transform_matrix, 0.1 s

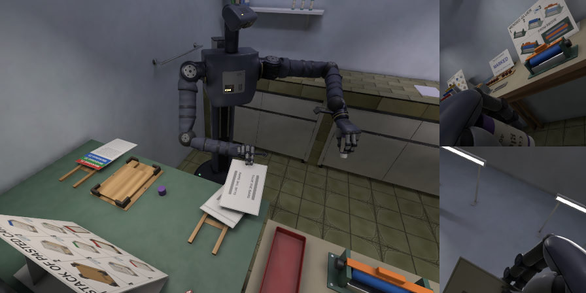R 556 -54 921, 94 -35 -2, 3 1 100, 0, tips 15 40 124, 24 52 126, 4 51 125, -10 41 57, -22 41 52. L 590 369 943, 44 -7 -90, -89 13 -44, 23, tips 15 -28 124, 24 -66 124, 6 -66 125, -10 -43 56, -22 -42 51. Base. Camera 1152 -327 1506, -77 19 -61, 23 97 1
right matrix: 0.349 0.027 0.937 0.556 0.937 0.005 -0.350 -0.054 -0.014 1.000 -0.023 0.921; gripper: 0.000; thumb: 0.015 0.040 0.124; index: 0.024 0.052 0.126; middle: 0.004 0.051 0.125; ring: -0.010 0.041 0.057; little: -0.022 0.041 0.052
left matrix: -0.142 -0.888 0.438 0.590 -0.990 0.125 -0.067 0.369 0.004 -0.443 -0.897 0.943; gripper: 0.023; thumb: 0.015 -0.028 0.124; index: 0.024 -0.066 0.124; middle: 0.006 -0.066 0.125; ring: -0.010 -0.043 0.056; little: -0.022 -0.042 0.051
base: 0.000 0.000 0.000

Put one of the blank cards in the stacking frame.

right matrix: 0.190 0.044 0.981 0.557 0.982 0.004 -0.190 -0.055 -0.012 0.999 -0.043 0.930; thumb: 0.017 0.057 0.117; index: 0.021 0.042 0.121; middle: 0.005 0.040 0.120; ring: -0.011 0.042 0.056; little: -0.021 0.041 0.051
left matrix: -0.141 -0.888 0.438 0.589 -0.990 0.125 -0.066 0.369 0.004 -0.443 -0.897 0.943; gripper: 0.008; thumb: 0.016 -0.045 0.119; index: 0.023 -0.057 0.122; middle: 0.006 -0.059 0.122; little: -0.021 -0.041 0.051
